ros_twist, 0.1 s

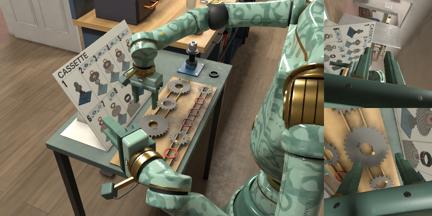R 507 56 111, 0 0 -100, 100 -9 0, 60. L 445 354 279, 89 -46 -1, 0 0 100, 24. Base. Camera 152 741 734, 30 -70 -64, -92 -40 1

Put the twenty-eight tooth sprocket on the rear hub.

right_twist: {linear: {x: 0.005, y: 0.000, z: -0.118}, angular: {x: 0.00, y: 0.00, z: 0.00}}
right_gripper: {position: 0.060}
left_twist: {linear: {x: 0.000, y: 0.000, z: 0.000}, angular: {x: 0.00, y: 0.00, z: 0.00}}
left_gripper: {position: 0.024}
cmd_vel: {linear: {x: 0.000, y: 0.000}, angular: {z: 0.00}}
